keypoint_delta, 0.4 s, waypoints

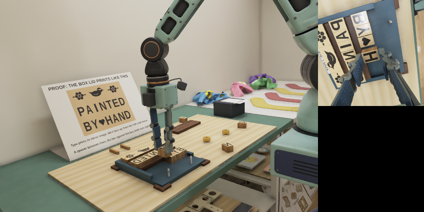R -11 291 749, 0 100 0, 71 0 -70, 33. Base. Camera 379, -2 22 97, 100 8 0

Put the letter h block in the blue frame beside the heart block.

R500508500504500495496500505 B500500500
